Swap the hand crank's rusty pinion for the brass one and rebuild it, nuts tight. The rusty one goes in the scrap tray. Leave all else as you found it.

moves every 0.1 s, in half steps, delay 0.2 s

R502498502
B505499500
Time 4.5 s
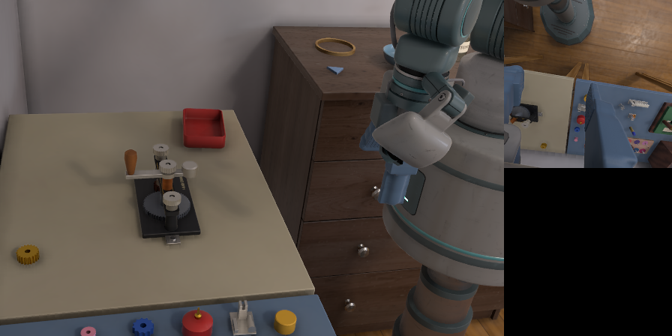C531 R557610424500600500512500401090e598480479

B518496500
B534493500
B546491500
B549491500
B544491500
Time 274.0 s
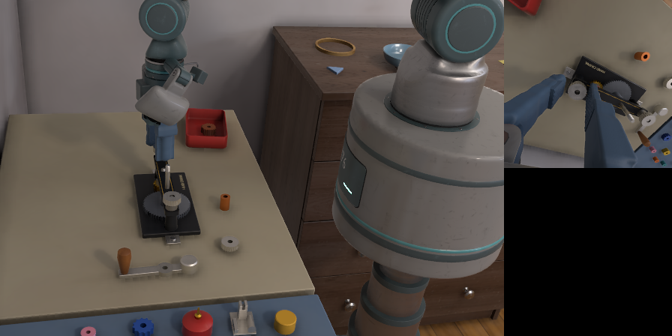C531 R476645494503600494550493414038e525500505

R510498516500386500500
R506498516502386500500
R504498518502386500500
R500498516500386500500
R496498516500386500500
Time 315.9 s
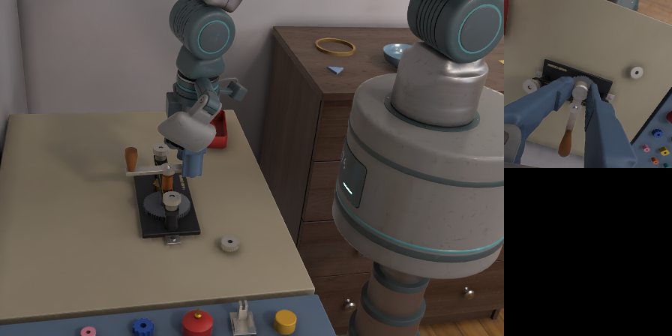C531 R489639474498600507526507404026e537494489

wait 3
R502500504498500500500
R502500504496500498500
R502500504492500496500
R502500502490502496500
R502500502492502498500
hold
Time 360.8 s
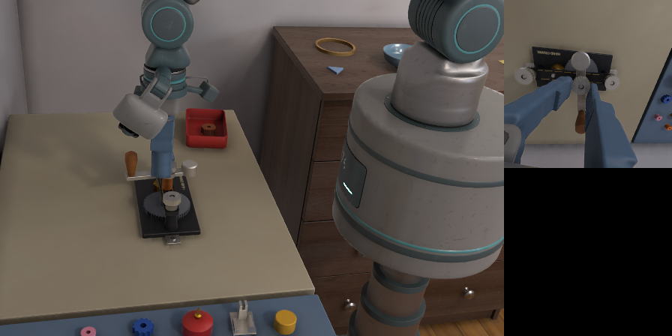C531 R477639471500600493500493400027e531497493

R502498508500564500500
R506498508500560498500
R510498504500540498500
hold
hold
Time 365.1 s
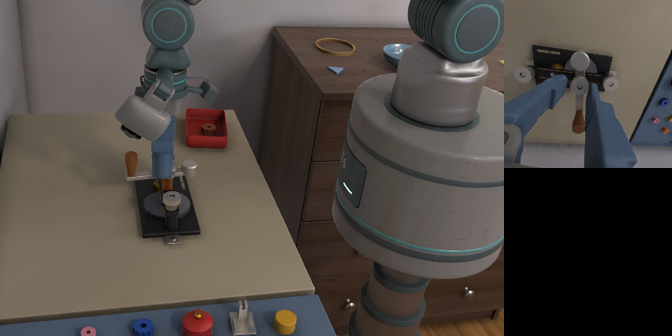C531 R478639470501600493519493402036e531497492

R504496502498476500500
R498496502500516500500
R494496502500542500500
R492498502500556500500
R492498502500560500500
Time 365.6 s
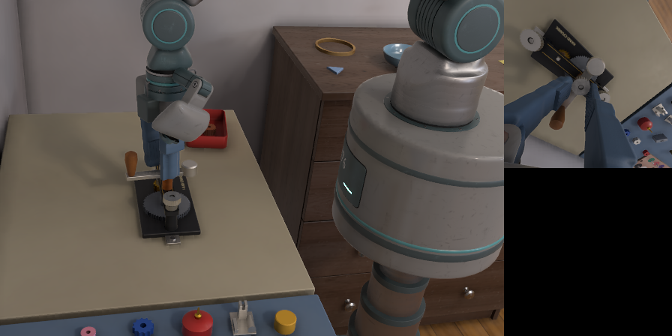C531 R480639471504600494561493421027e531498492

R494498504500560500500
R498498506498556500500
R504498506498538500500
R510498504500518498500
hold
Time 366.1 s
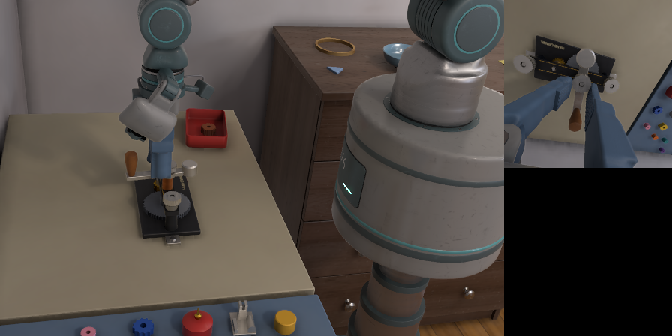C531 R476639471500600493518493402027e531498493

R512498502
R502496502500500500500
hold
hold
hold
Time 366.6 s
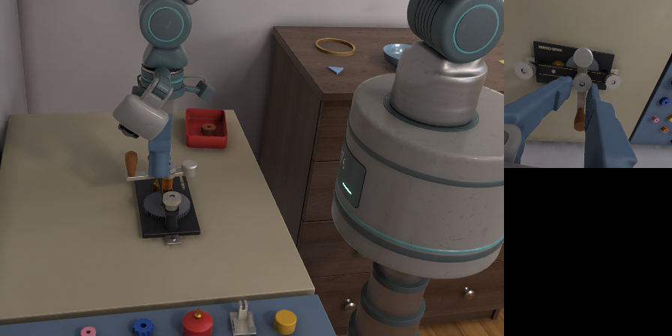C531 R476639471499600493510493401027e531497493

R502498502
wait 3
R502498502500500500510
R504498502500500500509
R510498502500500498500
R512498502
hold
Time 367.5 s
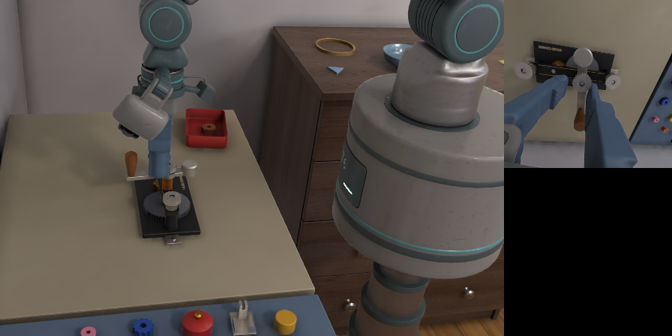C531 R476639471499600493510493401036e531498493

hold
hold
R504496502500494500500
R514496502500466500500
R524498502500436500500
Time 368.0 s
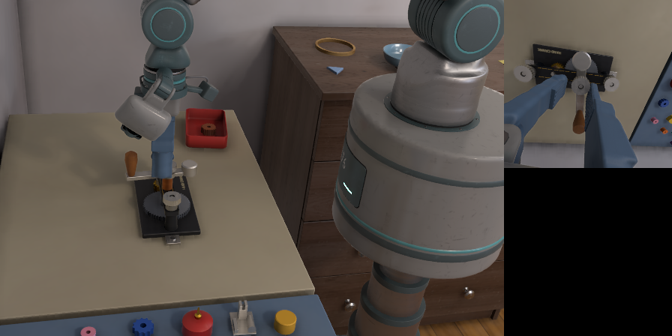C531 R477639471500600493510493401036e531497493

R526498504500418500500
R516498504500420500481
R506498506500448500500
R500498506500484500500
R498498504500518500500
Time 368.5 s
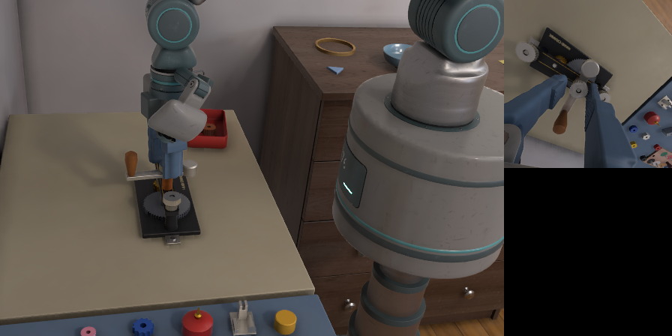C531 R481639471503600494558493419036e532497492

R498498500500540500500
R496498500500550500500
R494498500500552500500
R494498500500554500500
R494498502498554500500
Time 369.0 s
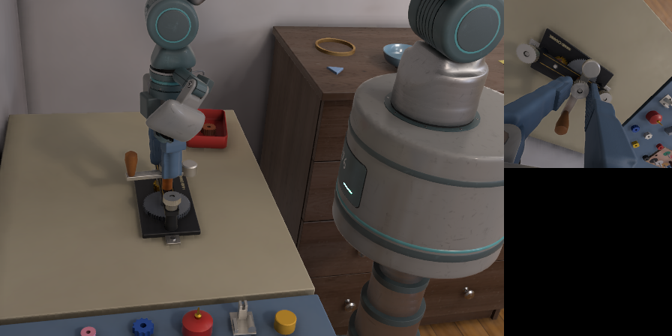C531 R481639472503600494547493412027e532497493

R494498502498554500500
R496498502500550500500
R498498502500532500500
hold
hold
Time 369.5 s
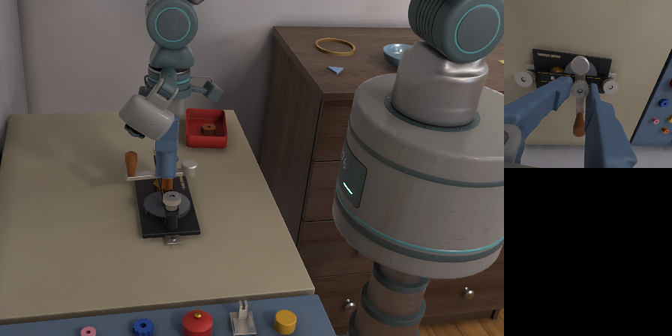C531 R479639471500600493504493400027e532497493

R502498502500502500510
R502498502500502500508
hold
hold
hold
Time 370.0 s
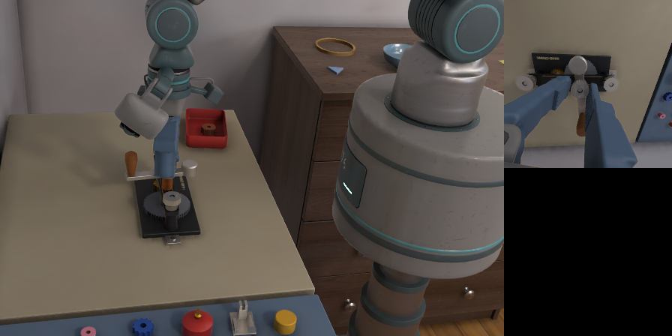C531 R479639471500600493499493400036e532497493

hold
R504492500
R504484500
R502470500
R504460502500502500503
R518444506
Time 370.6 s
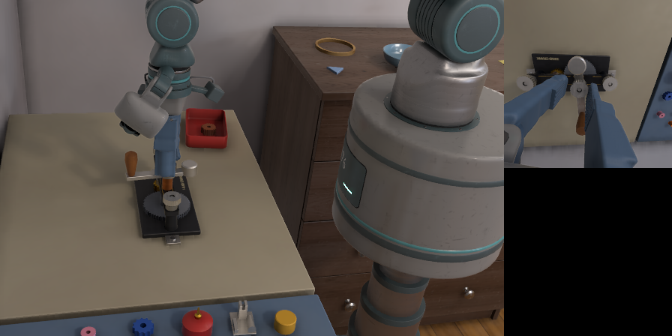C531 R479637471500600493498493400035e533496493

R538436514502500500508
R564434526504498500500
R588442537506500500505
R596448541508500500500
R590452539508500498500
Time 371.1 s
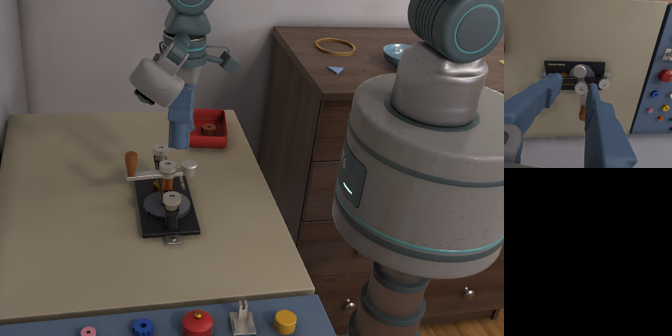C531 R486624474500600495498495400043e545487497

R568464528506500498500
R544478518
R522490510
R510496504502500498503
hold
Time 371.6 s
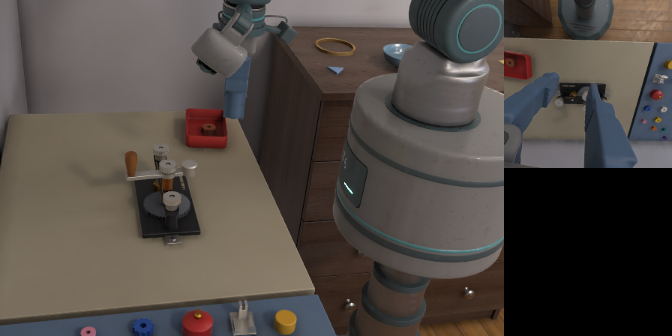C531 R505614482499600499498499400048e564478502

hold
hold
hold
hold
hold
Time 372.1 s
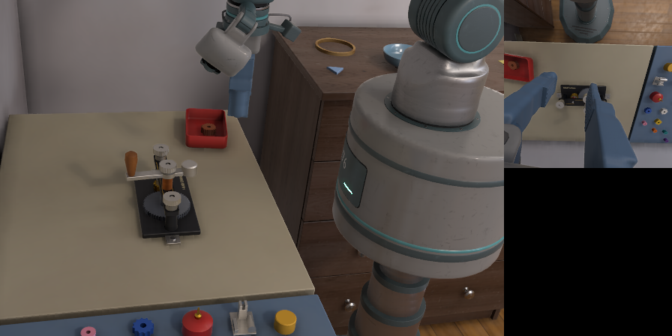C531 R506614482500600500498500400051e565477502

hold
hold
hold
hold
hold
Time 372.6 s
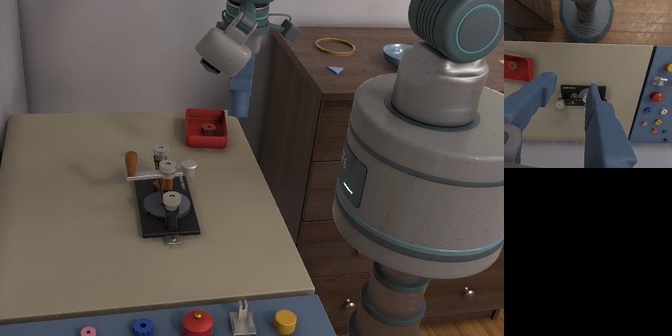C531 R506614482500600500498500400051e565477502

hold
hold
hold
hold
hold
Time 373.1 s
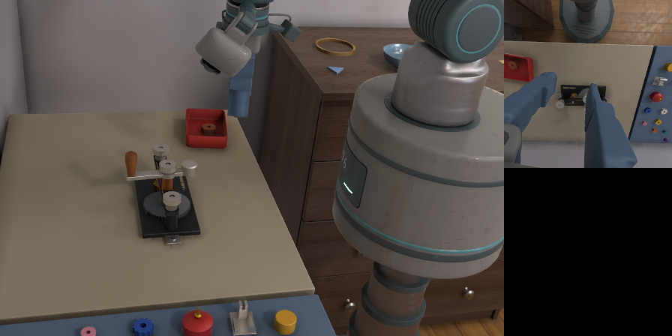C531 R506614482500600500498500400051e565477502

done
